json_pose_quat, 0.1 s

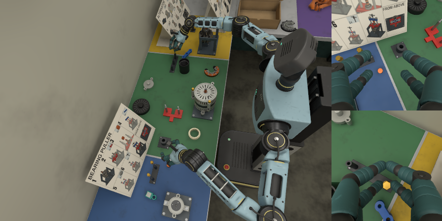R 646 -463 116, 55 28 -79, 46 -89 0, 0, tips 19 -8 130, 19 5 130, -19 13 131, -19 -14 131. L 494 298 236, 61 -28 -74, -42 -91 0, 47, tips 19 32 131, 19 -32 131, -19 -32 131, -19 32 131. Base. Camera 333 563 1198, 21 -43 -88, -97 -22 -12
{"right": {"position": [0.646, -0.463, 0.116], "rotation": [0.075, -0.918, -0.226, -0.316], "gripper": 0.000, "thumb": [0.019, -0.008, 0.130], "index": [0.019, 0.005, 0.130], "middle": [-0.019, 0.013, 0.131], "ring": [-0.019, -0.014, 0.131]}, "left": {"position": [0.494, 0.298, 0.236], "rotation": [0.078, 0.911, -0.202, 0.350], "gripper": 0.047, "thumb": [0.019, 0.032, 0.131], "index": [0.019, -0.032, 0.131], "middle": [-0.019, -0.032, 0.131], "ring": [-0.019, 0.032, 0.131]}, "base": [0.000, 0.000, 0.000]}

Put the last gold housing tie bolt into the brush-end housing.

{"right": {"position": [0.645, -0.463, 0.116], "rotation": [0.076, -0.918, -0.227, -0.316], "thumb": [0.019, -0.006, 0.130], "index": [0.019, 0.002, 0.129], "middle": [-0.019, 0.009, 0.129], "ring": [-0.019, -0.009, 0.129]}, "left": {"thumb": [0.019, 0.032, 0.132]}}
